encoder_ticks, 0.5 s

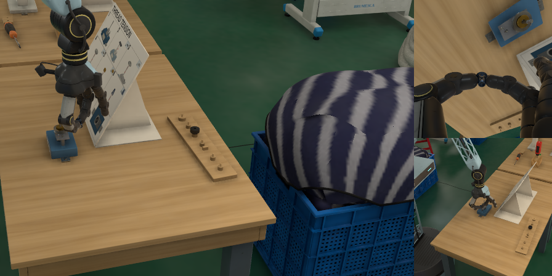R joints 0 35 5 121 -6 24 -40, 612 42 131, 1 0 -100, 65 76 1, 12, tips 0 -21 158, 30 95 176, 0 15 160, -30 95 176. Torso joints 562. Camera 251 -1349 952, 40 76 -51, 90 -43 6
2046,2442,2103,3421,1978,2326,1598,12,0,-21,158,30,95,176,0,15,160,-30,95,176,562

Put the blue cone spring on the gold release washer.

1929,2457,2112,3421,1958,2316,1656,0,0,-16,156,30,95,176,0,7,157,-30,95,176,562
